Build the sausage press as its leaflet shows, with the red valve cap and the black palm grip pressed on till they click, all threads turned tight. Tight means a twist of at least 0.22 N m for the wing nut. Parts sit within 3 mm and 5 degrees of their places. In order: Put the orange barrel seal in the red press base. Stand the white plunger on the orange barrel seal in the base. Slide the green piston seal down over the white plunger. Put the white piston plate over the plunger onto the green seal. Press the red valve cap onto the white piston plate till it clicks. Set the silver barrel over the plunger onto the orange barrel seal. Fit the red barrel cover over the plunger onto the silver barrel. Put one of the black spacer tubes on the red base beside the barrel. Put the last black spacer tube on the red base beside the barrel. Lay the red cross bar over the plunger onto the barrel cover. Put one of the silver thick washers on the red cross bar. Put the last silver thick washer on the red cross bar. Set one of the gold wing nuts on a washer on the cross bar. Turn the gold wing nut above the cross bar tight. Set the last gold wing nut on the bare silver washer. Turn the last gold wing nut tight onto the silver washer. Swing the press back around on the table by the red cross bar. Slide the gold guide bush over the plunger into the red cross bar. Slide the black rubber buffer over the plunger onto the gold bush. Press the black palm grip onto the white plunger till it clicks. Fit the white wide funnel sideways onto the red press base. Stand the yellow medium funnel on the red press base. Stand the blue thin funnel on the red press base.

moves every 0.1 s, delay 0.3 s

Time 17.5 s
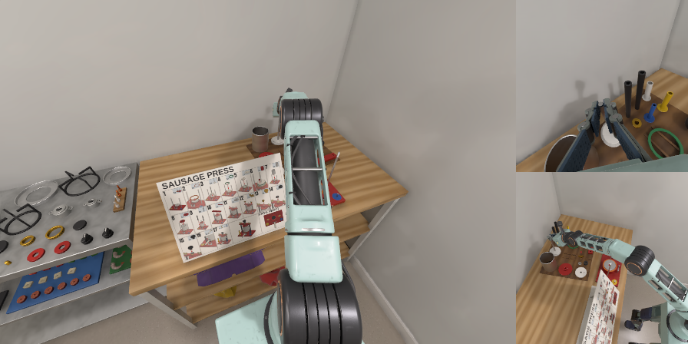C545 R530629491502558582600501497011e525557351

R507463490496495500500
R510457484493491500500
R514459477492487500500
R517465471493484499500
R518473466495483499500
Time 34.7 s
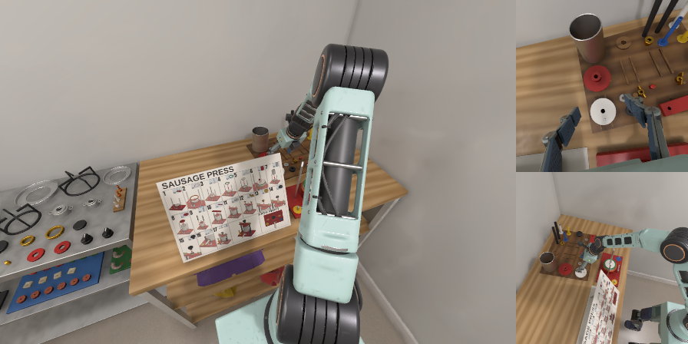C545 R524648429481590540591501542096e536528331

R499513495
hold
hold
hold
R501505500
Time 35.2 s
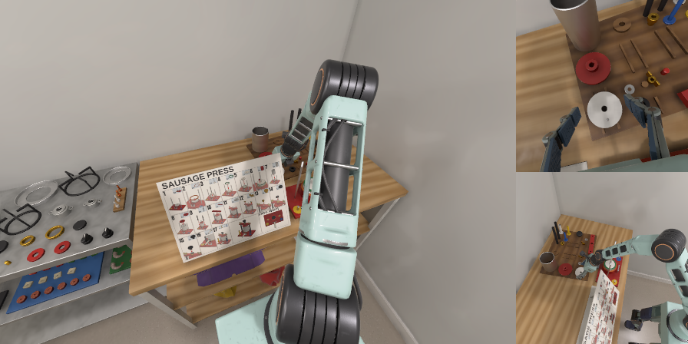C545 R523663426483588544594500535096e538535337

R502511500
R501511501500499501500
R500508501
R500504500500500500500
R500502499
R500501499
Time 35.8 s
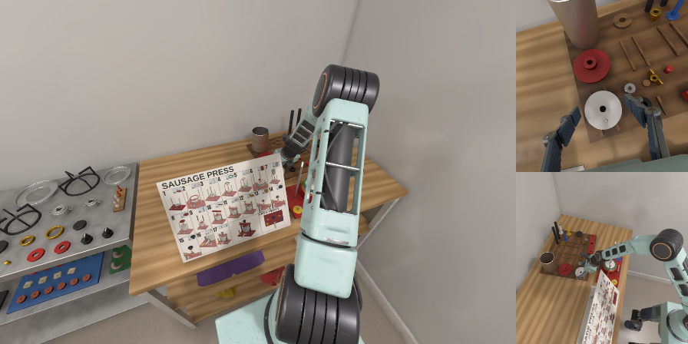C545 R523667426482588543593501536096e540537339

hold
R500501500500500500473
hold
hold
hold
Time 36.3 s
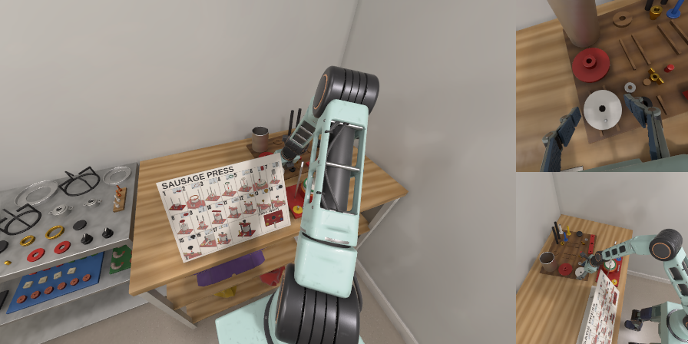C545 R523668426483588543593501536096e540538339

hold
hold
hold
hold
R501488500
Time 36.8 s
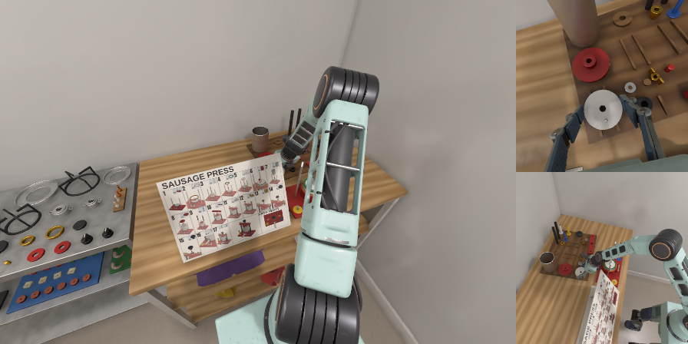C545 R523668426483588543593501536078e540538339

R501474500
R503459499
R504452498499500500500
R508447496499501500500
R510448492
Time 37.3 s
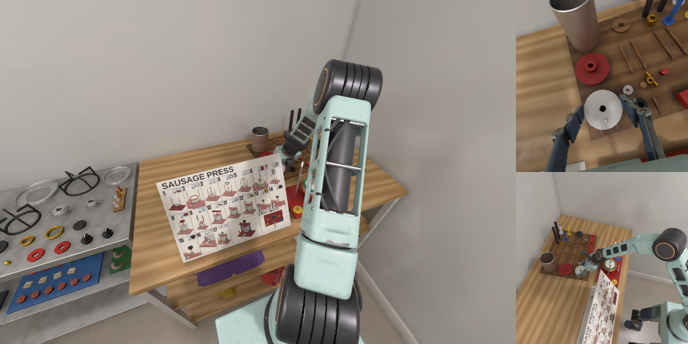C545 R524661426483588544593501536078e539535337

R515451488501501500500
R520453483
R523455480500501500500
R525458477498501500500
R527460476496501499500
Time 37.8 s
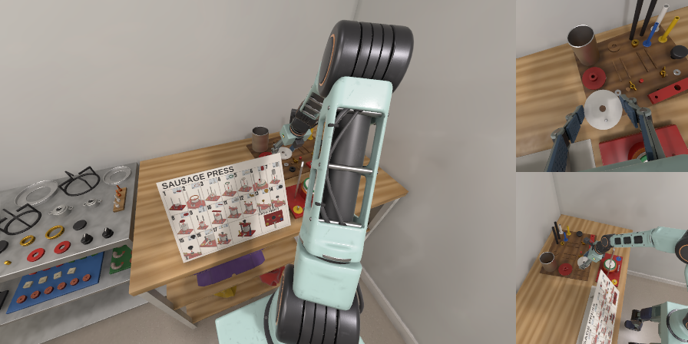C545 R529636423483588544594500535078e535520323

R528464474495501498500
R530467471495502498500
R532471468497503499500
R532480465500503500500
R529490466503502501500
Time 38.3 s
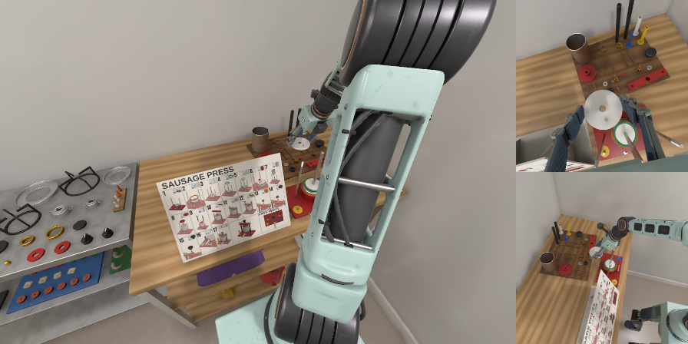C545 R544611409486590540594500533078e535510306

R524496471504501501500
R516500480503501501500
R508502490
hold
hold
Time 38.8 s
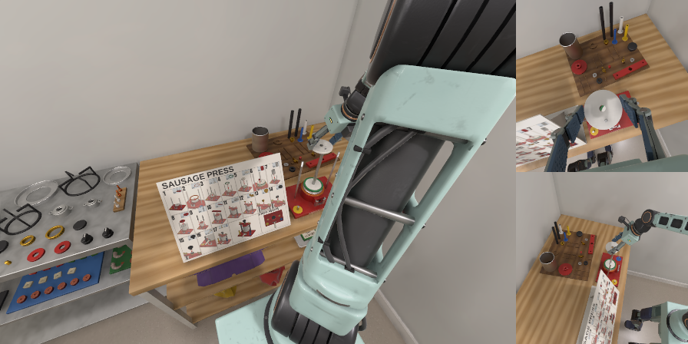C545 R559604392486589544596500529078e534504291

hold
R500503500
R500507500500500501500
R500509500
R500508500
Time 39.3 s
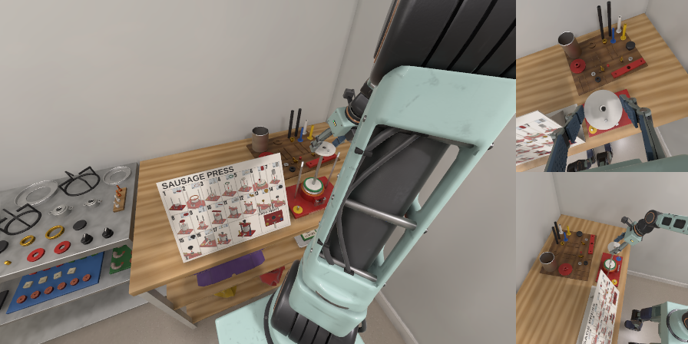C545 R560604391487589544596500529078e534504289

R500507500
R500506500
R500504500
hold
hold
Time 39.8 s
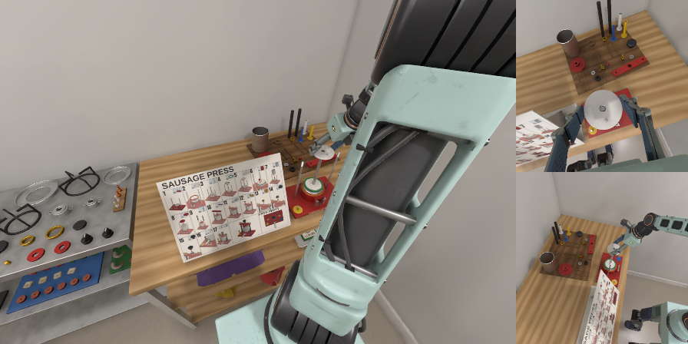C545 R560608391486589544596501529078e535504291

hold
R500510500
R500522500
R500535500
R500541500
R500545500
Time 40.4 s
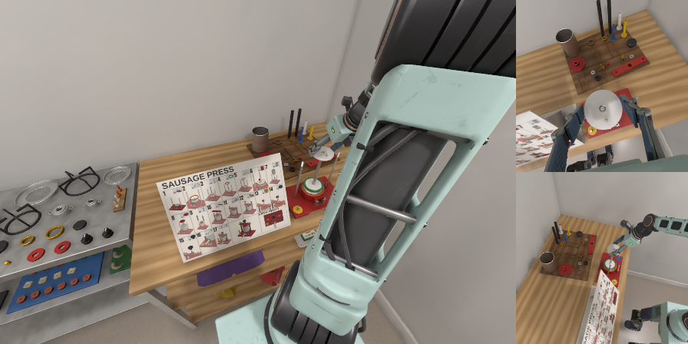C545 R560611391486589544596501529078e536505292

R501545500
R500545499
R500543499
R500535500e519515518
R500525500
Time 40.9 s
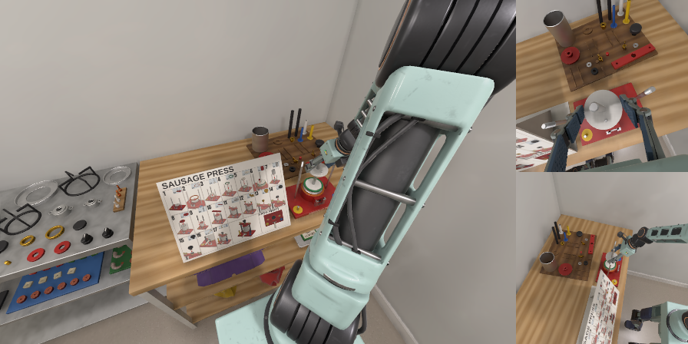C545 R560633391486589544596501529078e544510302

R500517500
R500511499500499500500
hold
hold
R499501500500500499510
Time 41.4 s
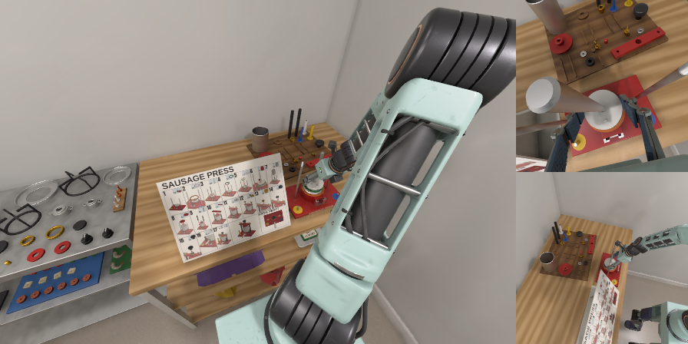C545 R560650391486588544596501529078e554517310

hold
hold
hold
R500498500
R500489500
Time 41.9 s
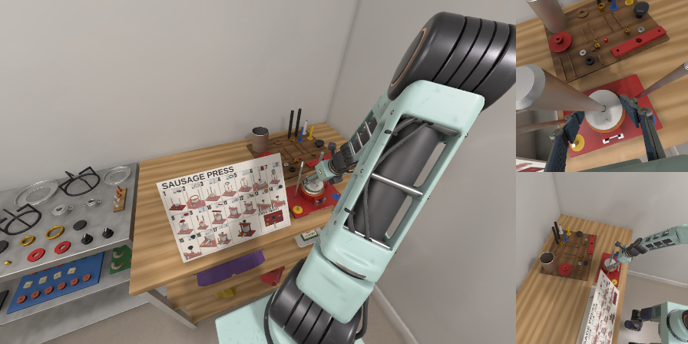C545 R560651391486588544596501529085e555518310

R500477501
R499463502
R498454504499501500500
R496451508
R494452514499501500460
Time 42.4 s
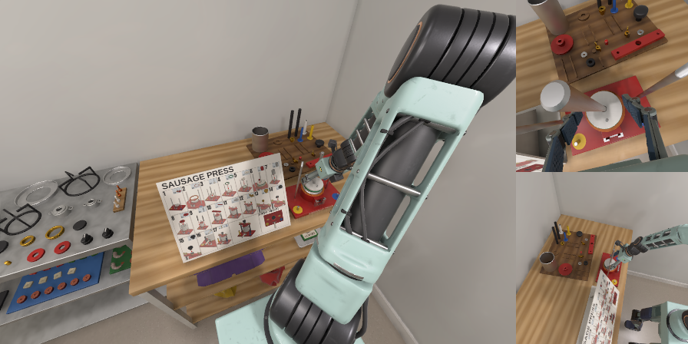C545 R560646391486588544596501529089e551515308

R493459524498503500460
R492468535498506500460
R493485544498511500460
R495502549499514500464
R497515548499515499500
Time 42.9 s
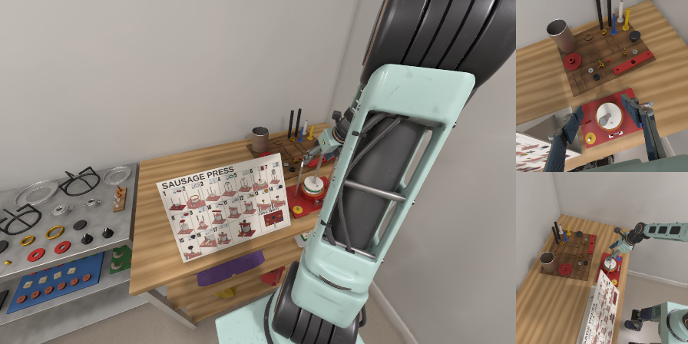C545 R557622397487589543596501527079e537508302

R499524545497516499500
R500531541496517500500
R501536538496517500500
R502538535496516500500
R503539533497515500500
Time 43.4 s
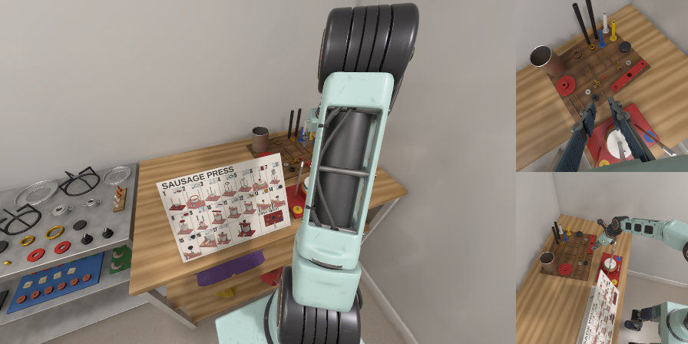C545 R555623421498592540600501503030e531517320

R504541532499515500500
R504543531501515500500
R503542528502512500500
R503540524501509500500
R503531517501505500500
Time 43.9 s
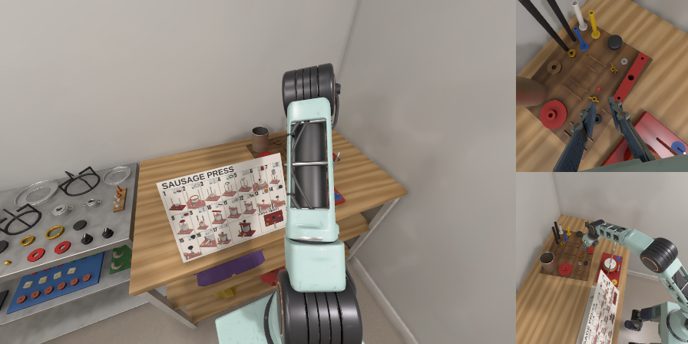C545 R556643440509595531596500473030e524540343

R503522512501503500500
R502511506
hold
hold
hold
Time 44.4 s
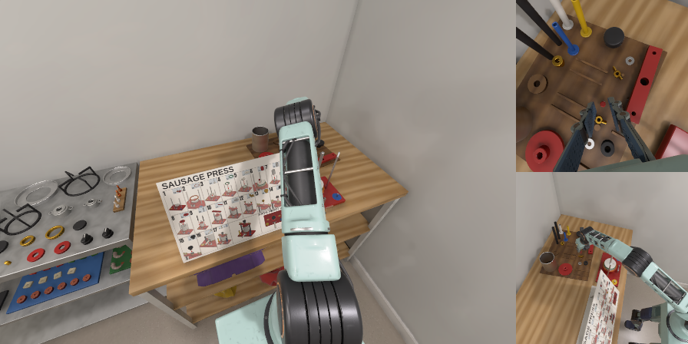C545 R557661452514594530591500459030e524561353

R500508500
R500515500501500501500
R500516499
R500511499
R500506500
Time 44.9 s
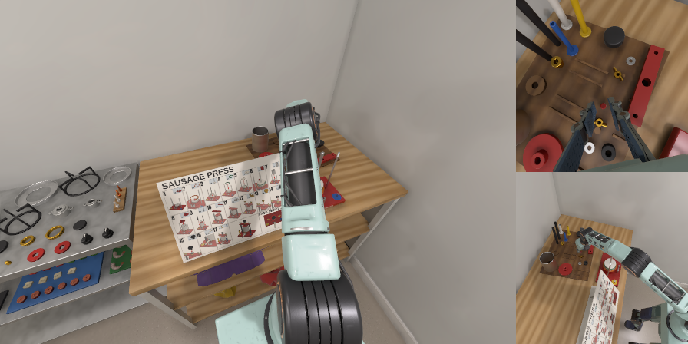C545 R557663452514594531591500459030e524562354

R500503500
hold
R500500500
hold
R500500500500500500477
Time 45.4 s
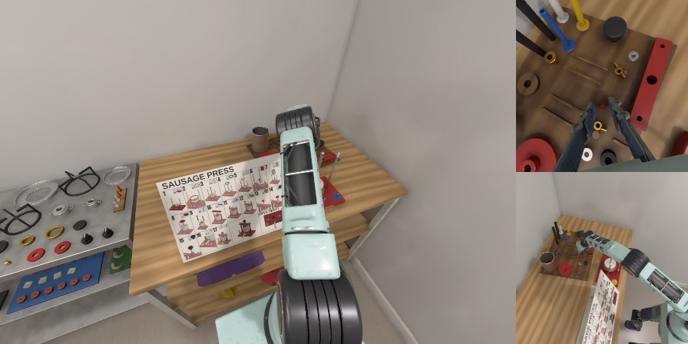C545 R557668452513594532591501459030e525564354

hold
hold
hold
hold
hold
